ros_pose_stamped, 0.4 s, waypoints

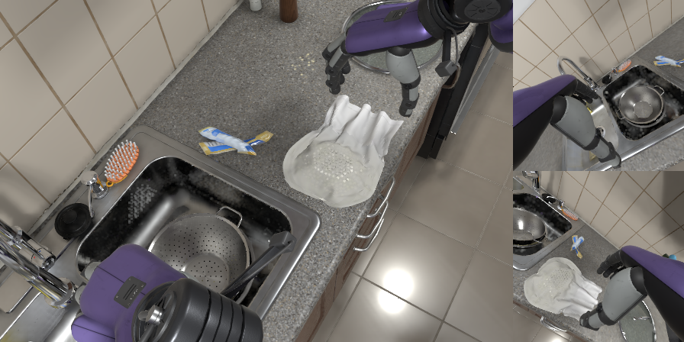R 694 -651 1078, -3 1 -100, 100 2 -3, 135, tips 27 3 218, 37 162 219, 7 167 219, -22 166 213, -48 167 187. L 747 -46 1167, 1 -1 -100, -100 0 -1, 168, tips 26 19 216, 37 -182 218, 7 -183 219, -22 -184 213, -49 -181 180. Camera 460 16 1902, 36 -39 -85, -84 -54 -10
right_pose: {position: {x: 0.6941, y: -0.6512, z: 1.0785}, orientation: {x: -0.702, y: -0.713, z: 0.008, w: 0.012}}
right_gripper: {position: 0.1353}
right_thumb: {thumb_x: 0.0266, thumb_y: 0.0032, thumb_z: 0.2181}
right_index: {index_x: 0.0366, index_y: 0.1623, index_z: 0.2194}
right_middle: {middle_x: 0.0071, middle_y: 0.1670, middle_z: 0.2192}
right_ring: {ring_x: -0.0217, ring_y: 0.1664, ring_z: 0.2128}
right_little: {little_x: -0.0479, little_y: 0.1670, little_z: 0.1867}
left_pose: {position: {x: 0.7471, y: -0.0457, z: 1.1670}, orientation: {x: -0.708, y: 0.707, z: -0.007, w: 0.002}}
left_gripper: {position: 0.1680}
left_thumb: {thumb_x: 0.0264, thumb_y: 0.0185, thumb_z: 0.2162}
left_index: {index_x: 0.0368, index_y: -0.1825, index_z: 0.2183}
left_middle: {middle_x: 0.0070, middle_y: -0.1831, middle_z: 0.2192}
left_ring: {ring_x: -0.0219, ring_y: -0.1839, ring_z: 0.2128}
left_little: {little_x: -0.0491, little_y: -0.1809, little_z: 0.1800}

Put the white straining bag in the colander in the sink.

right_pose: {position: {x: 0.7267, y: -0.6700, z: 0.9992}, orientation: {x: -0.700, y: -0.714, z: 0.003, w: -0.001}}
right_gripper: {position: 0.1396}
right_thumb: {thumb_x: 0.0265, thumb_y: -0.0009, thumb_z: 0.2177}
right_index: {index_x: 0.0366, index_y: 0.1646, index_z: 0.2195}
right_middle: {middle_x: 0.0071, middle_y: 0.1648, middle_z: 0.2192}
right_ring: {ring_x: -0.0218, ring_y: 0.1669, ring_z: 0.2128}
right_little: {little_x: -0.0480, little_y: 0.1671, little_z: 0.1866}
left_pose: {position: {x: 0.7355, y: -0.0134, z: 1.1668}, orientation: {x: -0.708, y: 0.707, z: 0.000, w: 0.000}}
